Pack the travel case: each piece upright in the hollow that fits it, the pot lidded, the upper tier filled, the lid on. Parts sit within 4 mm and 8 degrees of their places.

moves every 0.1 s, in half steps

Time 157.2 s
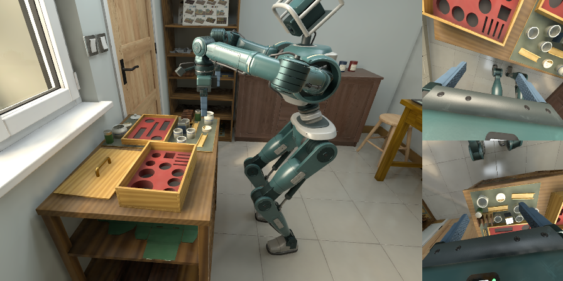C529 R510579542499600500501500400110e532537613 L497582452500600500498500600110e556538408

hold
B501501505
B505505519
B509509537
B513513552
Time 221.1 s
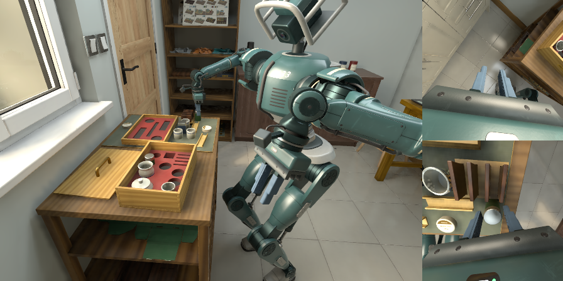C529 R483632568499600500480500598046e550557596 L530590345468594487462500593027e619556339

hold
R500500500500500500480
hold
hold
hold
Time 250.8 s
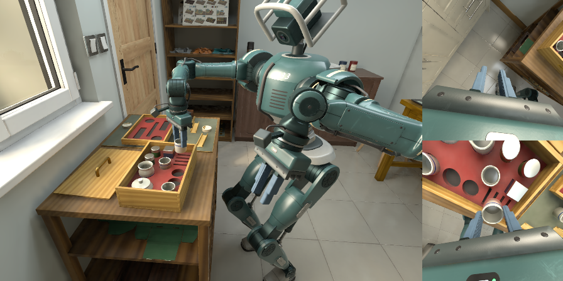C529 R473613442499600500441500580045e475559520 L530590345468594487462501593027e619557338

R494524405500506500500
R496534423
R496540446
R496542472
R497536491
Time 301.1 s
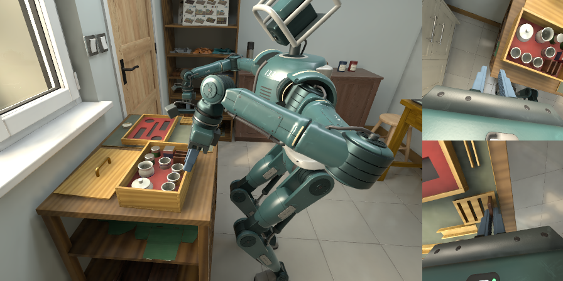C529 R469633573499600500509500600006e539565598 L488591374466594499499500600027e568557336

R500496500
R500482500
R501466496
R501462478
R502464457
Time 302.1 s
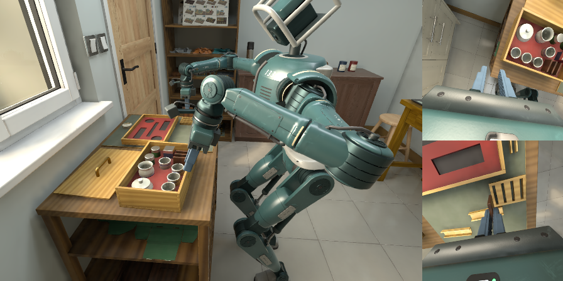C529 R470619547499600500510500600006e530563593 L488591374466594499499500600027e568557336

R506480396e447490464
R506482396
R506484396
R506484396500502500500
R506486396
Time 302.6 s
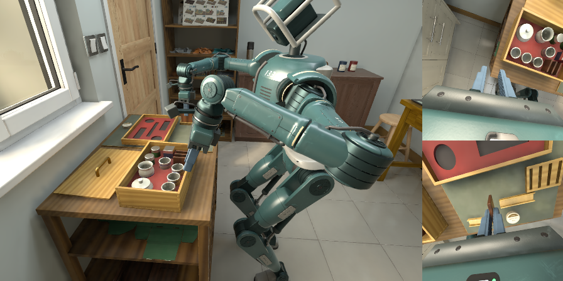C529 R472614518499600500510500599006e514562580 L488590374466594499499500600027e568557336

R506486396
R506488396
R506488396
R505490394498502501500
R505492394
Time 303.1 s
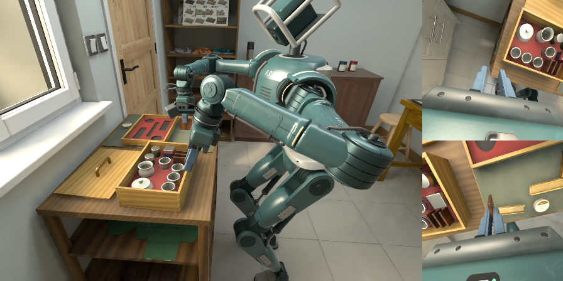C529 R473611489499600500511500599006e500561559 L488591374466594499499501600027e568557336

R506494396
R506496396
R504500399
R504506416
R503514435
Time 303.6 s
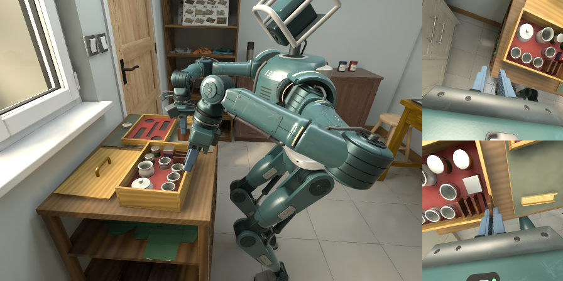C529 R475611462499600500512500599006e494561535 L488591374466594499499500600027e568557336

R502530463
R502544487
R499546498
R500538500
R500522500
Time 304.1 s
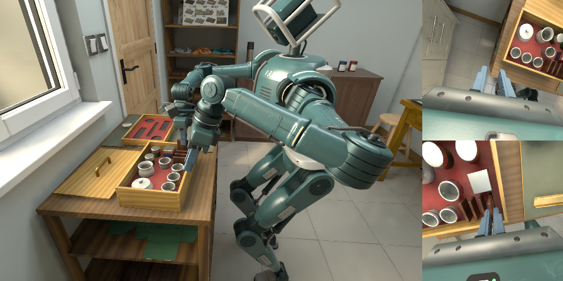C529 R475621457499600500512500599006e494566530 L488591374466594499499500600027e568557336

hold
hold
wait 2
R498504501
R498508501
R500510500
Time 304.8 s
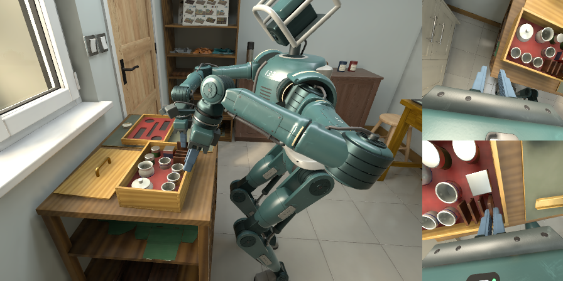C529 R475623457499600500512500599006e494567530 L488591374466594499499500600027e568558336

R500510500
R500510500
R500512500
R500512500
R500510500
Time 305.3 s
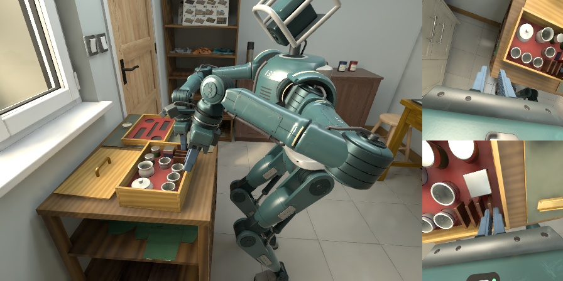C529 R475626457499600500512500599006e494568530 L488591374466594499499500600027e568558336

R500510500
R500512500
R500512500
R500510500
R500510500
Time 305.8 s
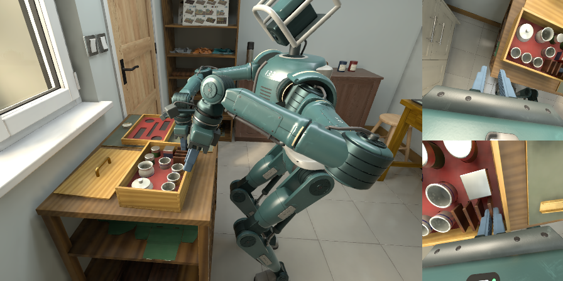C529 R475629457499600500512500599006e494570530 L488591374466594499499500600027e568558336

R500508500
hold
R500500500
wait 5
R500500500500500500510 L491506516
R500498500500500500505 L479512537
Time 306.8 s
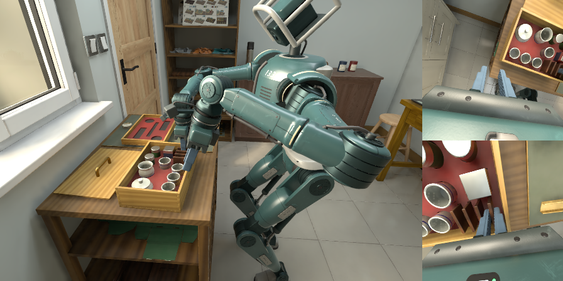C529 R475629457499600500512500599012e494570530 L487591377466594499499500600027e566557336

R500482500 L468518558501500502500
R498464501 L460520572499500504500
R496458508 L456522579499502504500
R492462520 L453522582500502506500
R481472543501500502500 L451522583501502508500
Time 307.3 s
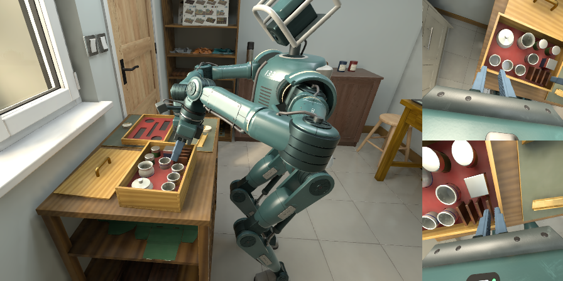C529 R473620460499600500512501599011e494566532 L475597397462592499499501600027e547552340

R473482567502500506505 L452522585501504510500e422480536
R462488585501500510500 L452522585501504510500e422486543
R459492593501500515507 L451520583500502511500e420494550
R458496596502500518500 L452520585501502510500e424496555
R456498596503498520503 L452520585501502510500e429500557
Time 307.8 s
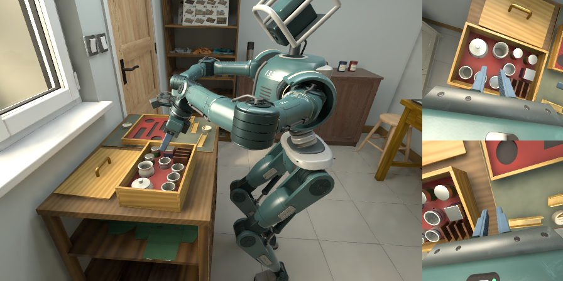C529 R463618485486599501512501599021e497563552 L461603421454589501502500600027e524549353

R456498596504498522500 L451520583501502508500
R456498596504500522503 L452520585501504510500
R456502596504500522500 L452520585501504510500
R456502596502498523500 L451520583500502511500
R456502596501498521500 L451520583501502510500
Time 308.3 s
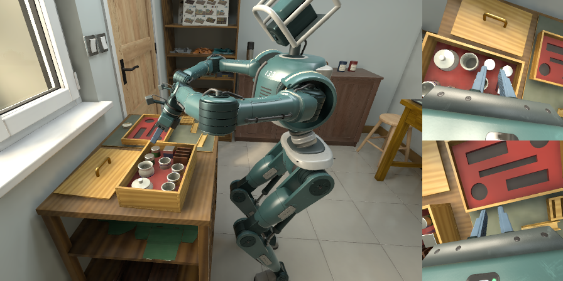C529 R450618512465594503510500599024e508563572 L448609444446584502504500600027e507552373

R456504596501500521500 L452522585501504510500
R457504594504500522500 L451522583501504510500
R457506594504500522500e547498549 L451522583501502510500
R455506594502500523500 L453522582501502510500
R456506596502498523500 L453524582501504508500
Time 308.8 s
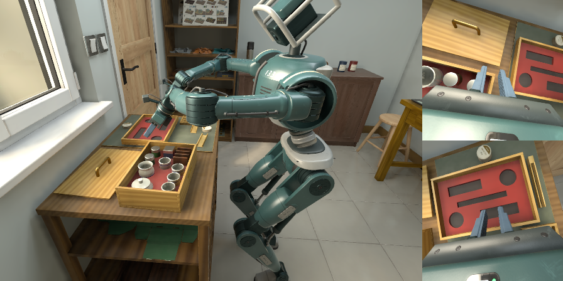C529 R438619538446584505510500600024e520564586 L434615467440580504507500600027e497557395

R458510596501498521500 L452526581501502508500
R459512593502500518500 L453528578501502508500
R461514588501500515500 L458530572500502506500
R467518580501500510500 L463530564
R476520557 L474528545
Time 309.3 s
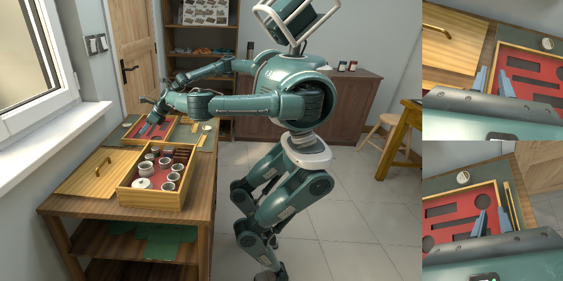C529 R428623562436576506509500600024e529567592 L423624487436577505508500600027e495565420

R486520533 L483524525
R494512513 L490514508
hold
R500500500
hold
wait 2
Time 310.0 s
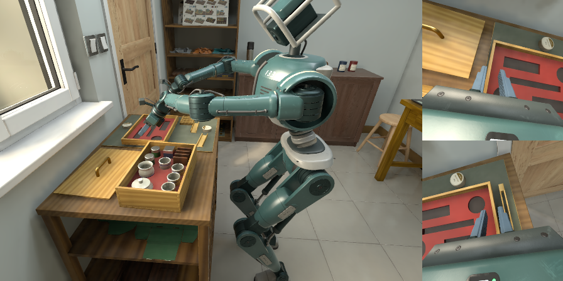C529 R427625565436576506509499600024e529568592 L422626489436577505508500600027e496567425

R500510500 L496510495
R501524502e499504498 L493524492
R501536502e497506497 L495536491499500503500
R500538500501500502500e497506497 L499540496
R500532500e497508497 L500536500500500500500
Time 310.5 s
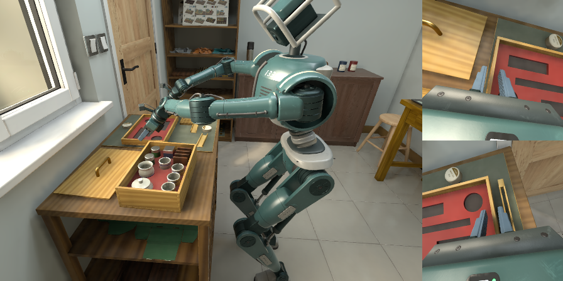C529 R427632565435576506509499600024e528569592 L421633488435576505508501600027e497571426

R500522500e499506498 L498522501
Re499506498 L500512500
R500504500
hold
R500500500500500500476 L500500500500500500474
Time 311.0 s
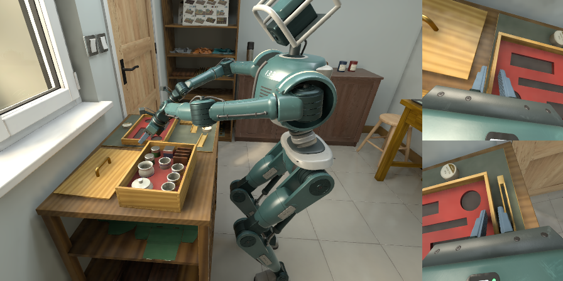C529 R427635565435576506509499600024e528570591 L421636488435576505508501600027e497573427

hold
hold
hold
L500500500
hold
R500496500 L500496500
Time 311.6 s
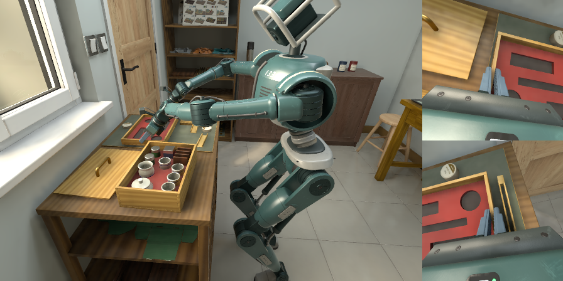C529 R427635565435576506509499600008e528570591 L421636488435576505508501600008e497573427

R500478500 L500480500
R499456498 L501458497
R504438488 L506438487
R508430476 L508430476
R514434461 L511434460
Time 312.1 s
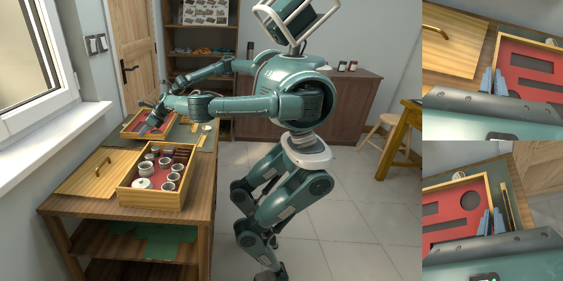C529 R428623562435576506509499600008e529567593 L422625485435576505508500600008e496566421

R517444447 L515446446
R520454438 L518456436
R522462435 L521462433
R523468433498500501500e481484488 L520468429498502501500
R524472430 L519472428
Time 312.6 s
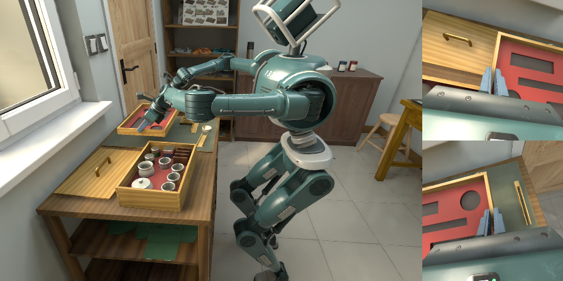C529 R433611546435576507510500600008e526563591 L427613469435576506509500600008e496557400

R523476428500500500500 L521476427
R523478428 L522480424
R525480427500500500500 L522484424
R525484427 L522484424
R525486427 L521486422
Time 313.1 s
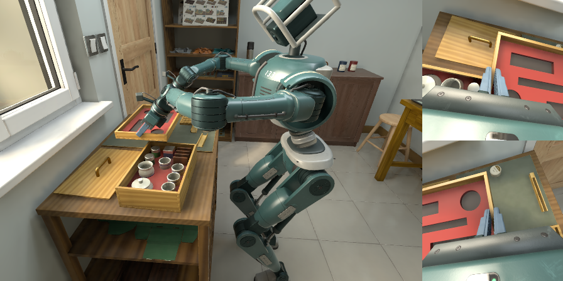C529 R440606525435576507510500599008e518562584 L433607449435576506510500600008e503553380

R525488427500500500500 L521490422
R525490427e461490456 L519492423497500499500
R525492427 L519492423
R525494427 L521494421498500501500
R525496426500500500500 L523498420
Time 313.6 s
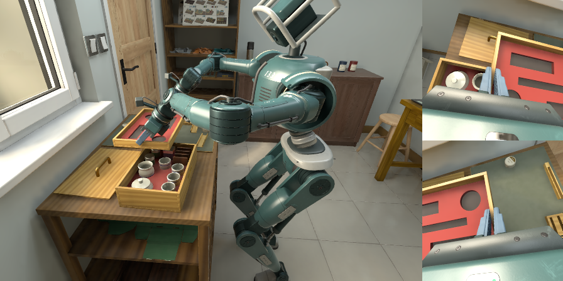C529 R447603505435576507511500599008e507561571 L439605428435576507511500599008e514553362

R525500426 L521500421
R525500427500500500500 L521500421497500499500
R525504427 L521502421e556500455
R525506427 L521506421e557500458
R523512428 L521512421
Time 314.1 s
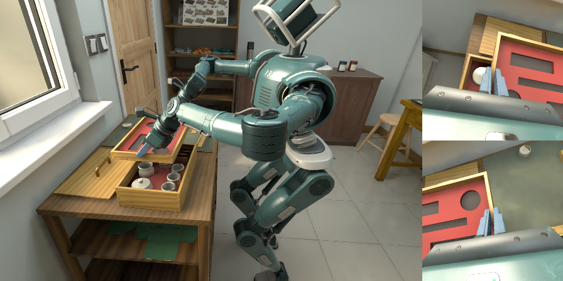C529 R454604484436576508512500599008e498561554 L445605408435576508512500599008e530554348

R523516428 L521516421498500501500
R523524433 L520524425
R522532441 L516532433
R514536461 L511536454
R507534483 L504534475
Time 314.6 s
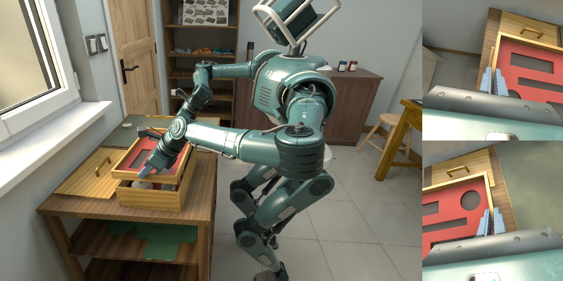C529 R459611466435576508512500599008e494566537 L451613391435576508512500599008e544558341

R503520497 L500520489
R503508501500500500500
hold
hold
hold
R501502502 L500504494
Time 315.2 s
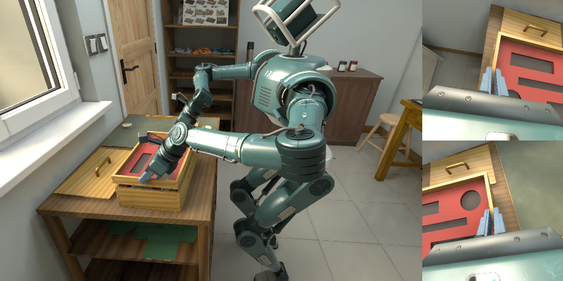C529 R459614466435576508512500599008e494568536 L451615390435576508512500599008e544558341

R503506501500498500500 L504506494497498499500
R503508503 L504508494
R501508504 L501508496498498501500
R499508504 L498510494
R501510502 L498510494
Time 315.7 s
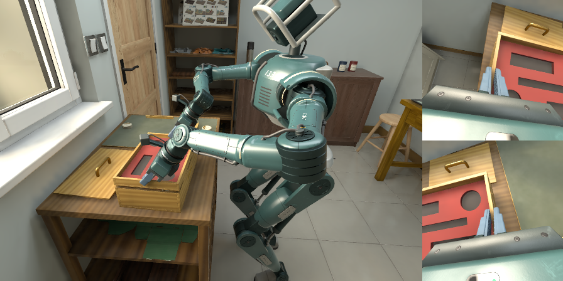C529 R460615466435576507512500599008e495568536 L452617390435576507511500599008e545559341

R501510502e500498500 L498510494
R501510504 L498510494
R499510504 L496512495
R499510503 L496510495
L498506494
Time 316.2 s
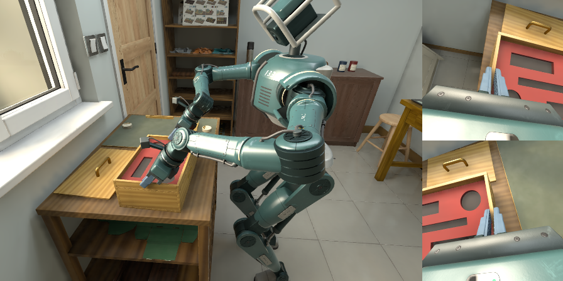C529 R460618465435576507512501599008e495569536 L452619390435576507511500599008e544559341

R501504504
R500498500500500500500 L500500500500500500500
R501498502 L499500498
hold
R501500502
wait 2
R501502502500500500518 L499500496500500500518
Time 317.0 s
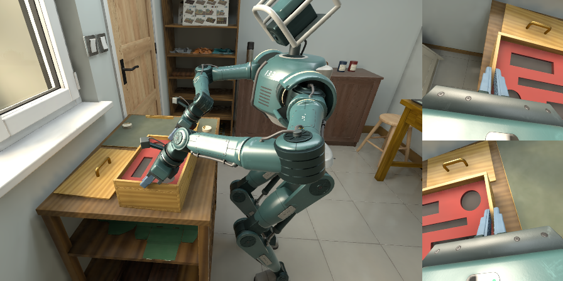C529 R460618466435576507512500599009e495569536 L452619390435576507511500599008e544559341

R499502503502498499500 L498500494499498498500
R501502502
R501502502500500500500
hold
R500488500 L501488502
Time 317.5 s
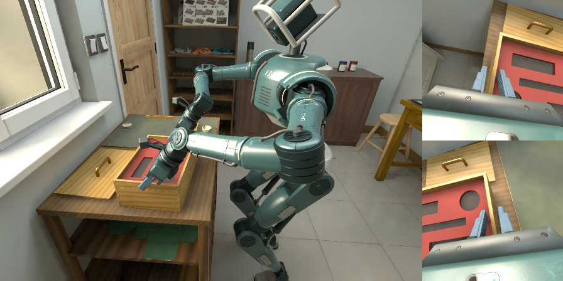C529 R460618466435576508512500599026e495569537 L451619389436576507510500599026e544559341

R500470500 L501468502
R506464511 L513456495499500498500
R514472527499498498511 L531454487498498494500
R527488552499492492500 L553454477497494486500
R539500573498488484520 L575456467498492477500
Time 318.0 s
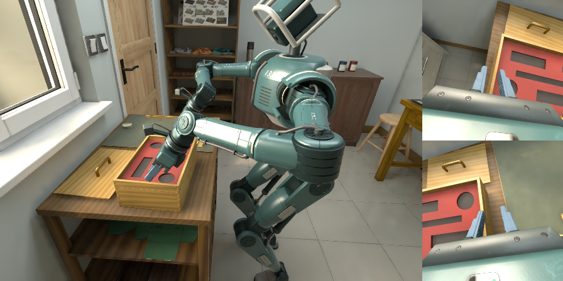C529 R464611474438579505507500600040e496566544 L460607385441581504508501600026e550557339

R543510580498484477500 L588458462498490471500
R544516578501478474511 L594462460499488468500
R544520578503476471500 L593464463500488470500
R544522578503478471507 L587464465499490473500
R544522578503478471500e557494582 L567470472498494482500
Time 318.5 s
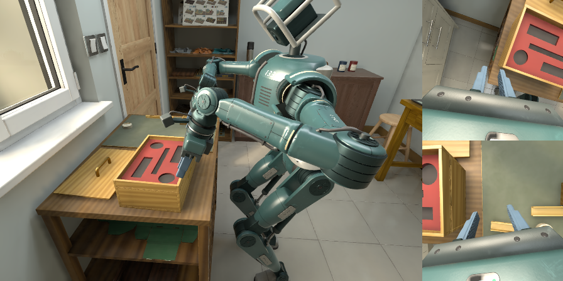C529 R476616496460591495487499599062e507566571 L484596375463593499498501600026e565558336

R544522578505478471500e558490575 L544480480499496490500e529506498
R544526578505478473500e559496566 L524490489501498496500
R544528578507478472500e559502560
R543526580509478471500e555498548
R543530578510478473500e553500543
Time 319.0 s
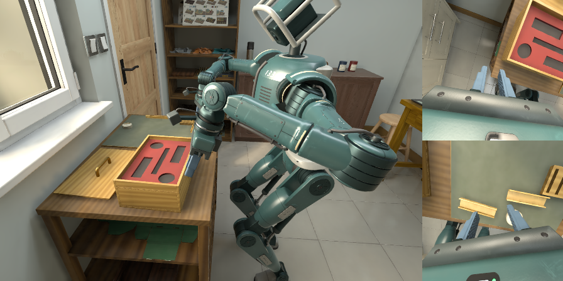C529 R489623518486599495466500594062e523565589 L489594374466594499497500600026e569558335

R543534578509480478500e553500536
R542538576509484482500
R532536561506490487500
R517532536
R506520517501498497500
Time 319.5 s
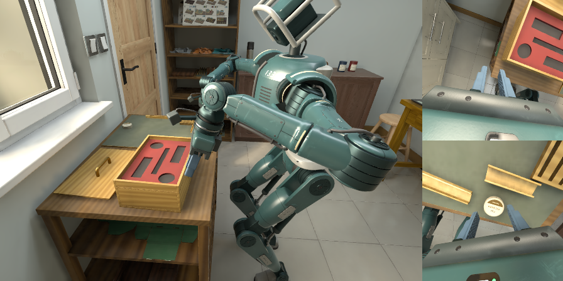C529 R497633533498600499456500590062e536566597 L489594374466594499497500600026e569558336

R502508506
hold
hold
R500516500
R498530501501500497500
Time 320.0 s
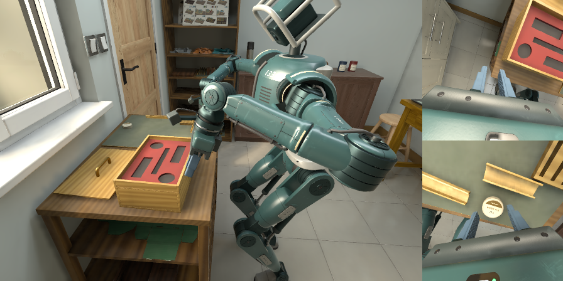C529 R497636534499600500456500590062e537566597 L489594374466594499497500600026e569558336

R500534500
R500528500
R500516500
hold
R500500500
